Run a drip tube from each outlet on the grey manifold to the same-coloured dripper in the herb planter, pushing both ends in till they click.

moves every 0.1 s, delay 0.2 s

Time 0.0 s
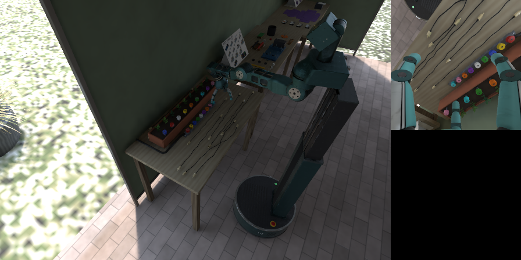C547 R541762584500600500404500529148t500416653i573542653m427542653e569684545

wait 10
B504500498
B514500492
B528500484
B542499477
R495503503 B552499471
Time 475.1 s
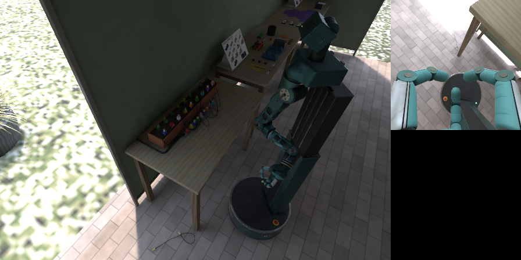C547 R598794422443582494515518597033t500475636i521512636m479512636e599748500

B517502587
B517502585
B516502584
B515502582
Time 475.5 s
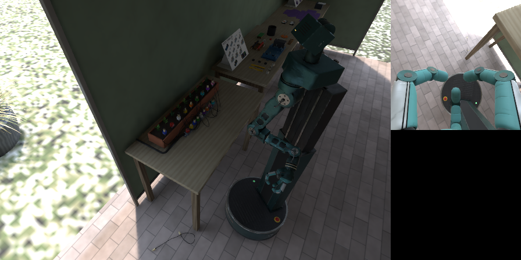C547 R606794413446582479489518598033t500475636i521512636m479512636e587748488

B515502580
R501500500 B515502577
B514502573
B513501568
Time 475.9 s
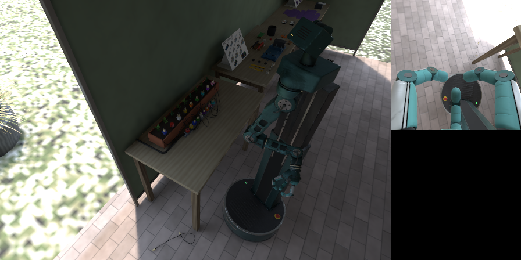C547 R616794406453582467466518592033t500475636i521512636m479512636e580748475

B512501564
B512501559
B510501555
B509501549
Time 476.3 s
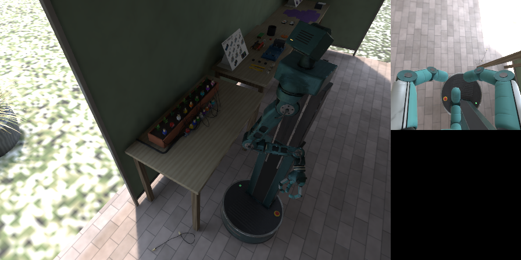C547 R625794403461582458448518583033t500475636i521512636m479512636e575748462

B508501544
R500500500 B507501537
B505501530
B504501523
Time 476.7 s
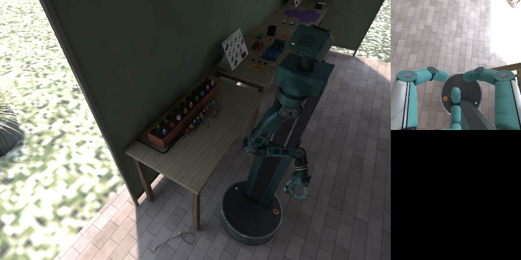C547 R632794401467582453436518575033t500475636i521512636m479512636e574748453

B503501517
B502501510
R499500500 B502501504
B507501501
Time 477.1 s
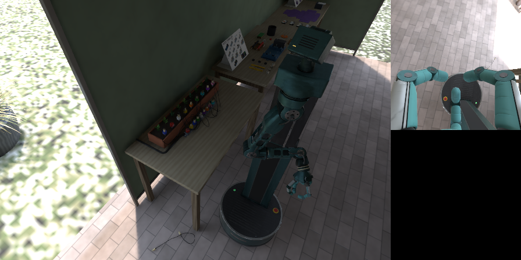C547 R635794401471582450431518570033t500475636i521512636m479512636e574748448

B515501500
B525501498
B535500495
B544500492
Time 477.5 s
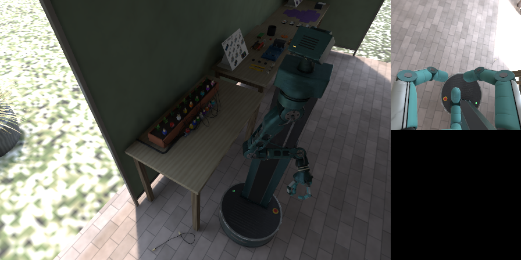C547 R635794399472582450430518569033t500475636i521512636m479512636e572748445

B551500493
B557500493
B562499493
B567499494
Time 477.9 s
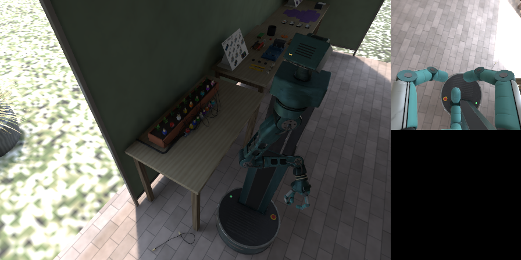C547 R626794383472582450429518569033t500475636i521512636m479512636e564748430

B570499495
B572499497
B572499496
B571498497
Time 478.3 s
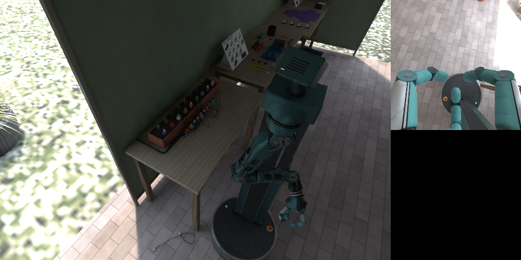C547 R613794359472582450430518569033t500475636i521512636m479512636e551748406

B569498498
B566499501
B561499502
B555499501
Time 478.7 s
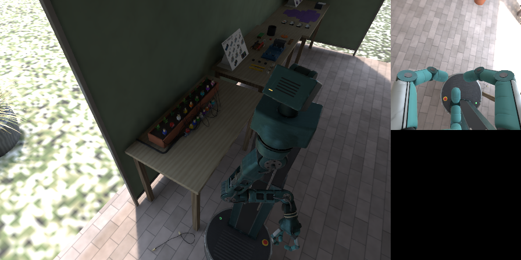C547 R597794333471582450430518570033t500475636i521512636m479512636e536748380

B548499501
B541499502
B532499502
B522499502
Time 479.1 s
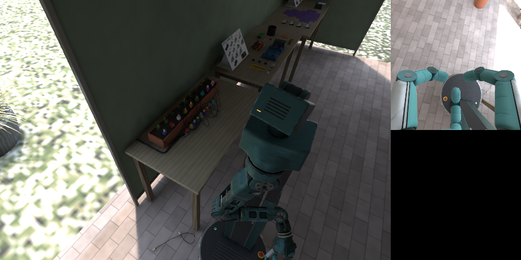C547 R585794312471582450430518570033t500475636i521512636m479512636e524748360

B513499502
B505499501
B504499494
B507499484
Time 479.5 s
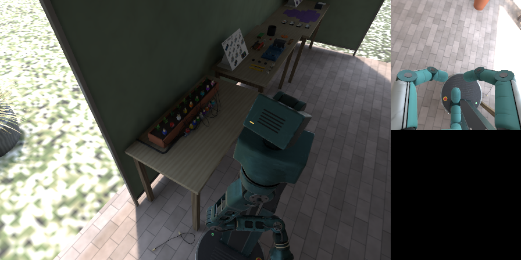C547 R580794303471582450430518569033t500475636i521512636m479512636e519748350

B513499473
B517499464
B522498456
B526498448
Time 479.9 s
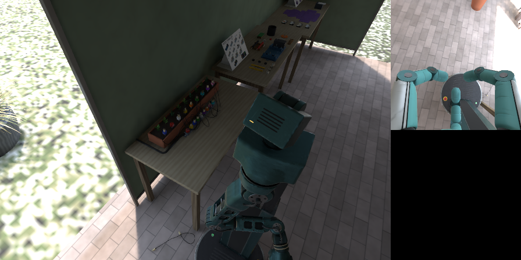C547 R577794301469582451433518572033t500475636i521512636m479512636e517748350

B530498443
B532498438
R499500500 B535497430
B537497424
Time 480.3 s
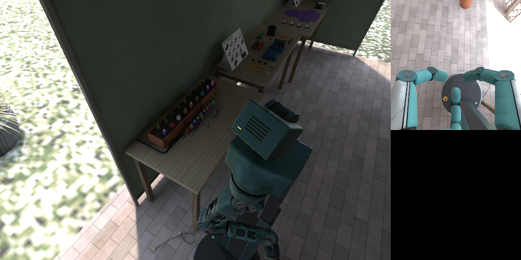C547 R561794289462582457445518582033t500475636i521512636m479512636e509748347

B539497422
B540496420
B540496417
R499499501 B540496418
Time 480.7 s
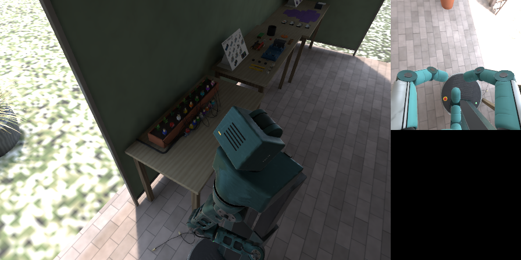C547 R535794278454582466464518592033t500475636i521512636m479512636e497748346

B539496421
B539496422
B537497426
B535497432
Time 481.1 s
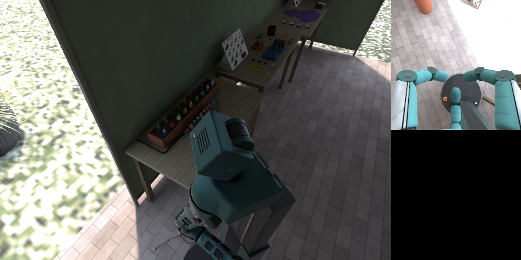C547 R504794273447582479488518598033t500475636i521512636m479512636e484748348

B532497438
B528498444
B524498453
R502500500 B521498461
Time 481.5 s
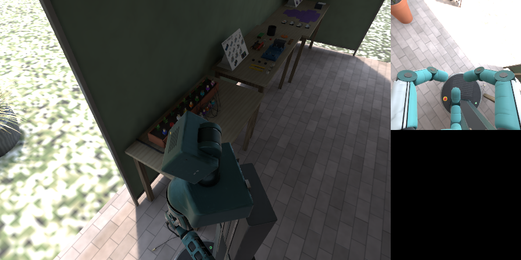C547 R476794275443582491509518598033t500475636i521512636m479512636e474748353

B517499469
B512499478
B507499486
hold
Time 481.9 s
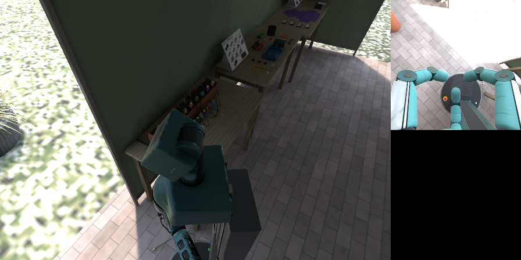C547 R460794279443582498522518596033t500475636i521512636m479512636e468748356

hold
hold
hold
hold
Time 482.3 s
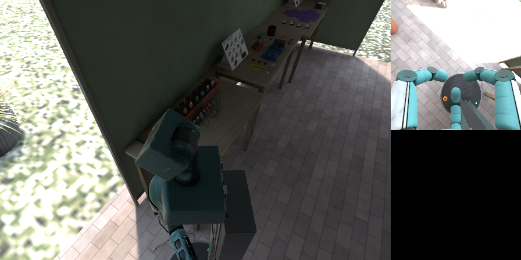C547 R457794280443582499524518596033t500475636i521512636m479512636e466748357

hold
hold
hold
hold
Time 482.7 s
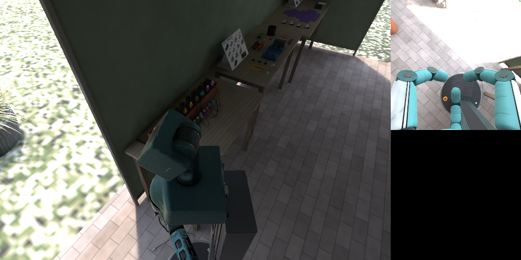C547 R457794280443582499524518595033t500475636i521512636m479512636e466748357

R492507504500502499500 B500500500
R482515509501506498500
R472519515502515496500
R467518518502523493500
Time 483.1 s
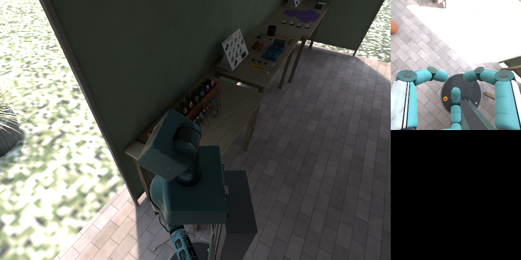C547 R456795280443582500525518595033t500475636i521512636m479512636e467748358

R466517520501527492500
R466515522500528492500
R467512524498529492500
R467510526496529493500
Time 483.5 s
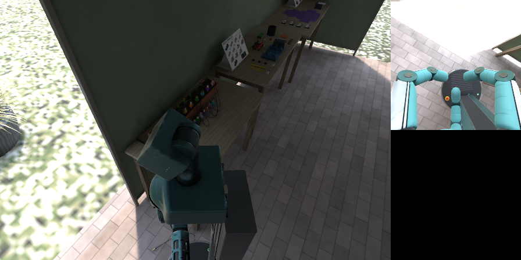C547 R444803288453587517553512584033t500475636i521512636m479512636e479748359

R467509529495528494500
R468509531494528494500
R470508534493528495500
R471507536493528496500
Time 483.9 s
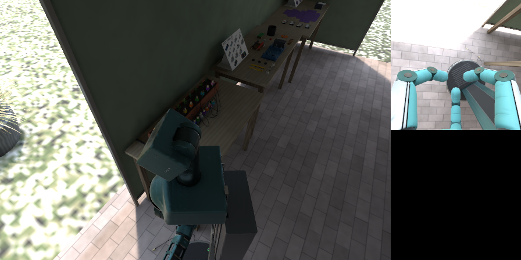C547 R431808299473592528583507555033t500475636i521512636m479512636e491750351

R472507540492528497500
R472507542491528498500
R474506546491528499500
R476506549491528501500
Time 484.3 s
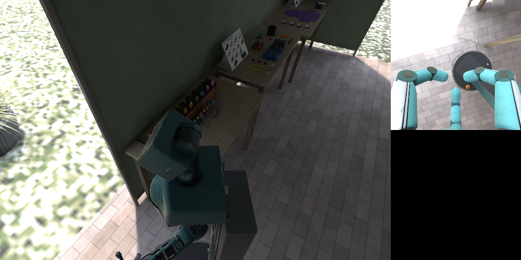C547 R419812315491596525598505517033t500475636i521512636m479512636e496751340

R478506554491528502500
R480506558490527502500
R483505561491527504500
R487505563492526504500
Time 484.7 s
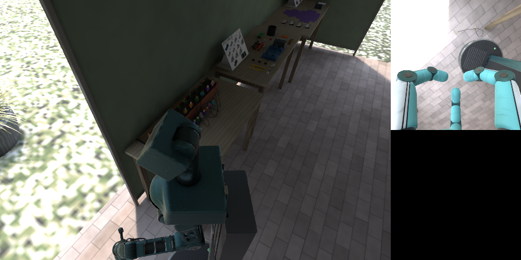C547 R410815335500599512597503476033t500475636i521512636m479512636e492752331

R491505564493524505500
R494505564493523505500
R498504561495521504500
R501504556496518503500
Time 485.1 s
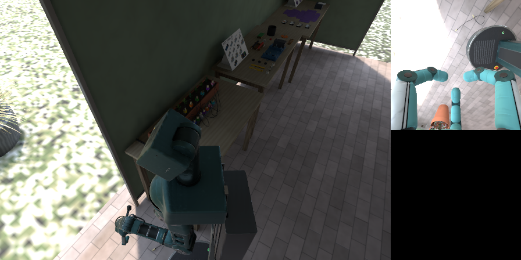C547 R404817360496600499581503441033t500475636i521512636m479512636e482753328

R502503545498513501500
R502502532500509499500
R501501517
hold
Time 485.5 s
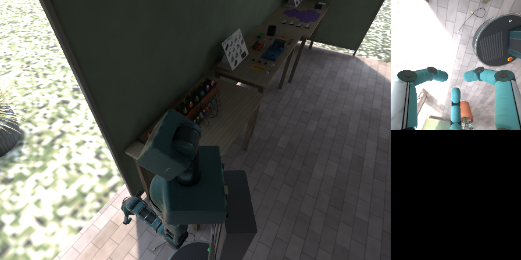C547 R404819384491599493563501422033t500475636i521512636m479512636e473753334

R500499500500500500500
hold
hold
hold
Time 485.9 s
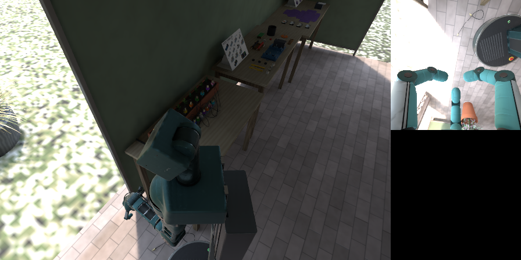C547 R404819388491599494560500420033t500475636i521512636m479512636e471753336

R500502500
R500505500e501505499
R500508500e501509499
R500511499e501513499
R500515500e501515499
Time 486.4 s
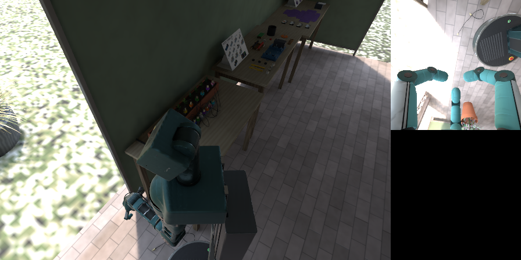C547 R404820388491599494560500420033t500475636i521512636m479512636e471753336

R500518500e501518500
R500521500e500520500
R500523500e500521500
R500526500e500521500
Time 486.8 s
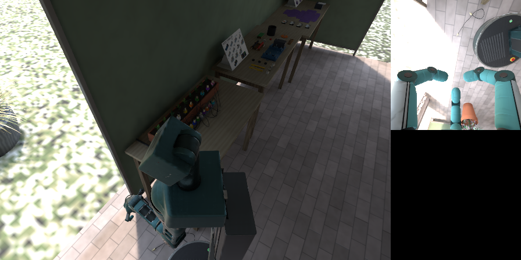C547 R405826388491599494560500420033t500475636i521512636m479512636e471760336

R500525500e500521500
R500523500e500521500
R500521500e500521500
R500521500e500521500
